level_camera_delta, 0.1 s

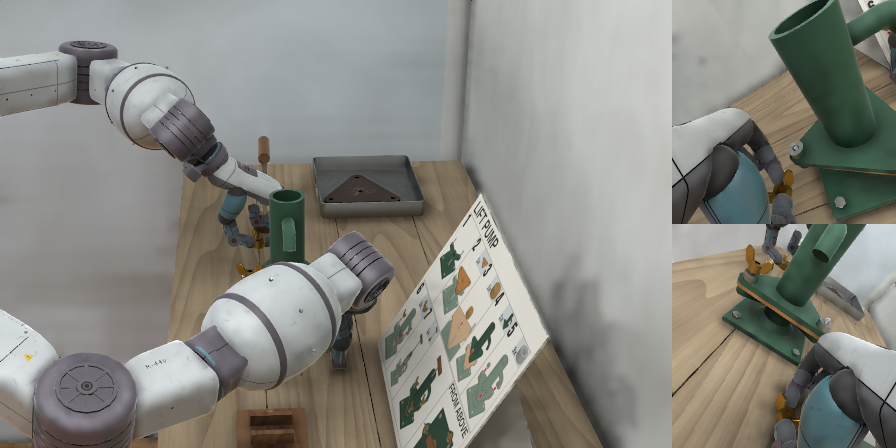R 12 944 1514, 1 100 4, -5 -4 100, 6, tips 24 38 133, 27 73 135, 9 54 92. L -124 876 1765, 3 100 1, -97 3 -23, 4, tips 24 -39 133, 27 -73 135, 9 -55 80. Base. Camera 944, 0 43 90, 100 -1 0

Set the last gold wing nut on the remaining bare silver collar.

R500500500500500500496t500503498i501497498m500499496 L528476486501499500497t501497499i501503499m500500500 B500500500
